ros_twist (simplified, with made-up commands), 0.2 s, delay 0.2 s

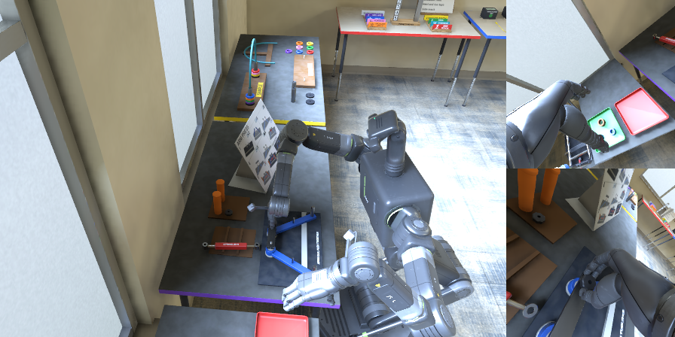R 463 -87 89, 0 0 -100, -11 -99 0, 26, tips 18 25 124, 25 65 126, 6 67 125, -10 43 56, -22 42 50. L 451 460 372, 0 0 -100, -98 21 0, 96, tips 15 12 123, 21 -106 124, 4 -106 125, -13 -107 122, -28 -104 102. Base. Camera 664 1043 1313, -8 -77 -63, -99 10 0

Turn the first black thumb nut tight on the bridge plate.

right_twist: {linear: {x: 0.000, y: 0.000, z: 0.000}, angular: {x: 0.00, y: 0.00, z: 0.00}}
right_gripper: {position: 0.036}
right_thumb: {thumb_x: -0.002, thumb_y: -0.017, thumb_z: 0.001}
right_index: {index_x: 0.000, index_y: 0.017, index_z: 0.001}
right_middle: {middle_x: 0.002, middle_y: 0.021, middle_z: 0.001}
right_ring: {ring_x: 0.000, ring_y: 0.000, ring_z: 0.000}
right_little: {little_x: 0.000, little_y: 0.000, little_z: 0.000}
left_twist: {linear: {x: 0.000, y: 0.000, z: 0.000}, angular: {x: 0.00, y: 0.00, z: 0.00}}
left_gripper: {position: 0.096}
left_thumb: {thumb_x: 0.000, thumb_y: 0.000, thumb_z: 0.000}
left_index: {index_x: 0.000, index_y: 0.000, index_z: 0.000}
left_middle: {middle_x: 0.000, middle_y: 0.000, middle_z: 0.000}
left_ring: {ring_x: 0.000, ring_y: 0.000, ring_z: 0.000}
left_little: {little_x: 0.000, little_y: 0.000, little_z: 0.000}
cmd_vel: {linear: {x: 0.000, y: 0.000}, angular: {z: 0.00}}
